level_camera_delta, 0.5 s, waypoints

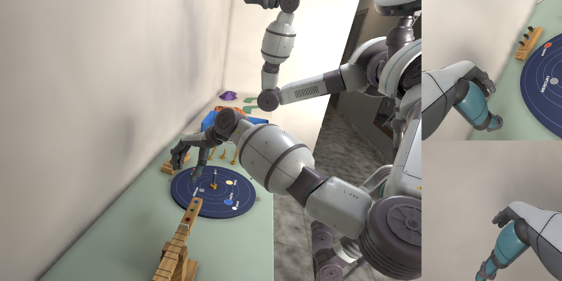R 69 -166 1183, -90 6 -44, -44 -5 89, 119, tips 21 -14 152, 30 130 154, 6 130 155. L -46 440 723, -29 95 -15, 72 11 -69, 58, tips 21 -13 153, 33 -92 155, 9 -91 155. Base. Camera 624, 4 41 91, 100 -10 0

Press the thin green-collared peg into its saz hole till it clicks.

R500500500500500500500t500500500i500500500m500500500 L488505647496555506465t500479500i500516500m500515500 B500500500
